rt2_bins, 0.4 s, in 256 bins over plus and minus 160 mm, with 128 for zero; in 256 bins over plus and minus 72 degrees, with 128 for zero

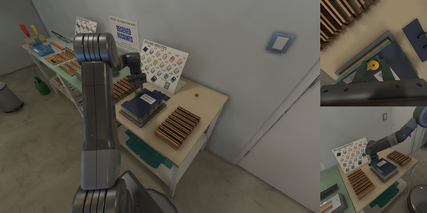R 509 -464 876, 0 0 -100, -45 -89 0, 31. Base. Head -44 45. Camera -110 -59 1462, 50 -49 -71, -70 -72 0

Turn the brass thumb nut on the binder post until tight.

0 128 128 128 128 128 134 183 128 128 128 128 128
